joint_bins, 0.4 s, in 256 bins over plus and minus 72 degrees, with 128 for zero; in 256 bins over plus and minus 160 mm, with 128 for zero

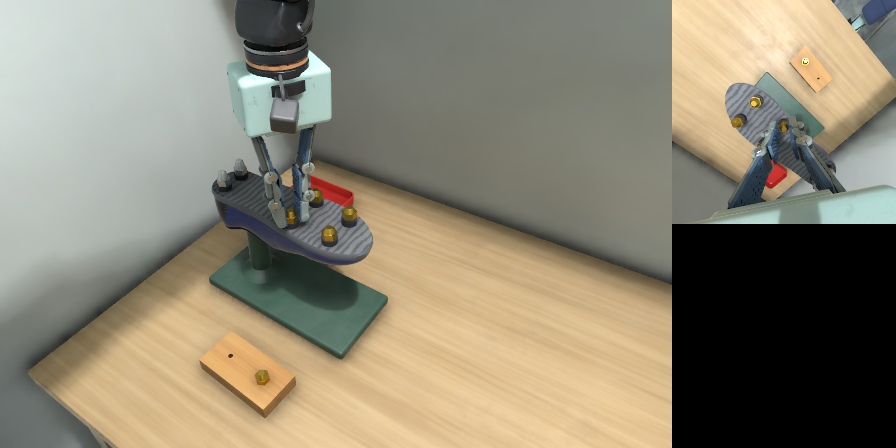R joints -31 44 -17 68 13 71 122, 598 217 205, 0 0 -100, -95 31 0, 16. Torso joints 357. Base. Camera 322 -182 580, 51 57 -64, 74 -67 -1

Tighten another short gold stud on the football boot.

128 128 128 128 128 129 128 57 128 128 128 128
